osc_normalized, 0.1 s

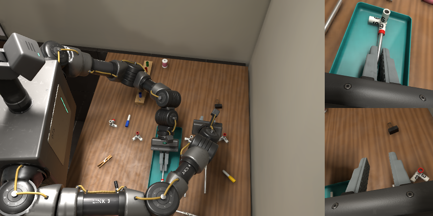R 654 139 935, 18 79 -59, 98 -22 1, 34. L 466 -15 821, -10 -79 -61, -99 12 0, 7. Base. Camera 438 -540 2022, 3 57 -82, 100 -4 0

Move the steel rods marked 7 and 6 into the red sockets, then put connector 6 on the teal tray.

[0.000, 0.000, 0.000, 0.000, 0.000, 0.000, 0.37, 0.000, 0.000, 0.000, 0.000, 0.000, 0.000, 0.60, 0.000, 0.000, 0.000]
